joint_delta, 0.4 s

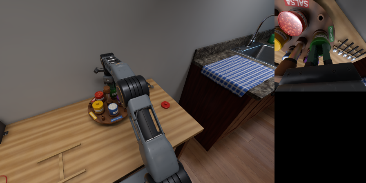R joints 2 49 54 0 77 -53, 655 -19 141, 0 0 -100, 78 -63 0, 16. Torso joints 475. Base. Camera 15 128 660, 67 -34 -66, -46 -89 0

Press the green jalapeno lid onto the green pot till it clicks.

R500501512500487500492 B500500500
